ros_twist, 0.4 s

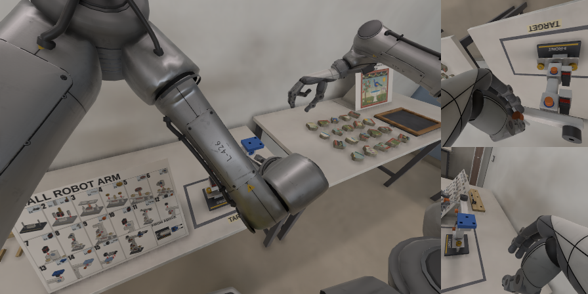R 622 -432 351, -10 25 -96, 50 85 18, 38, tips 14 23 134, 25 78 135, 7 77 136, -11 43 72. L 459 -153 286, 91 37 -18, -10 63 77, 9, tips 16 -36 135, 27 -61 135, 6 -61 135, -11 -46 60. Base. Camera 138 -21 633, 74 -15 -66, -20 -98 0

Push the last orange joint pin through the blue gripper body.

right_twist: {linear: {x: 0.000, y: 0.000, z: 0.000}, angular: {x: 0.00, y: 0.00, z: 0.00}}
right_gripper: {position: 0.038}
right_thumb: {thumb_x: 0.000, thumb_y: 0.000, thumb_z: 0.000}
right_index: {index_x: 0.000, index_y: 0.000, index_z: 0.000}
right_middle: {middle_x: 0.000, middle_y: 0.000, middle_z: 0.000}
right_ring: {ring_x: 0.000, ring_y: 0.000, ring_z: 0.000}
left_twist: {linear: {x: -0.076, y: -0.161, z: -0.089}, angular: {x: 0.17, y: -0.20, z: -0.48}}
left_gripper: {position: 0.000}
left_thumb: {thumb_x: 0.000, thumb_y: 0.000, thumb_z: 0.000}
left_index: {index_x: 0.000, index_y: 0.000, index_z: 0.000}
left_middle: {middle_x: 0.000, middle_y: 0.000, middle_z: 0.000}
left_ring: {ring_x: 0.000, ring_y: 0.000, ring_z: 0.000}
cmd_vel: {linear: {x: 0.000, y: 0.000}, angular: {z: 0.000}}
